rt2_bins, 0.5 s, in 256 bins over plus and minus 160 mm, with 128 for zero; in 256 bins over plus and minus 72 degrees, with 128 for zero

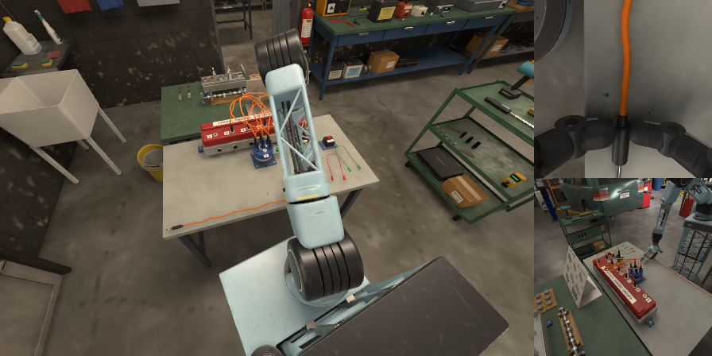R 452 -252 4, 9 -7 -99, 98 -14 10, 10, tips 0 -19 157, 30 124 157, 0 15 160, -30 124 157. Base. Camera 5 170 974, 53 -27 -81, -45 -89 0

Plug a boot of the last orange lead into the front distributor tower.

0 128 128 149 128 128 126 255 128 139 121 128 118 135 128 112 116 128 118 136 128 128 128
